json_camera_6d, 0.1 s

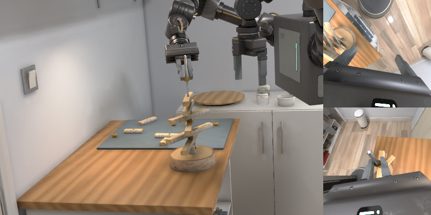R 82 -106 1637, 14 85 -52, -99 11 -10, 20. L 261 -86 1456, 8 97 25, 42 19 -89, 110. Base. Camera 611, -8 -97 -24
{"right": {"position": [0.082, -0.106, 1.637], "rotation": [0.026, -0.523, -0.852, -0.990, 0.106, -0.096], "gripper": 0.020}, "left": {"position": [0.261, -0.086, 1.456], "rotation": [0.904, -0.172, 0.392, 0.421, 0.191, -0.887], "gripper": 0.110}, "base": [0.000, 0.000, 0.000]}

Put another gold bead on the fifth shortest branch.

{"right": {"position": [0.084, -0.071, 1.646], "rotation": [0.026, -0.523, -0.852, -0.990, 0.105, -0.095], "gripper": 0.000}, "left": {"position": [0.261, -0.086, 1.456], "rotation": [0.904, -0.173, 0.392, 0.421, 0.191, -0.887], "gripper": 0.110}, "base": [0.000, 0.000, 0.000]}
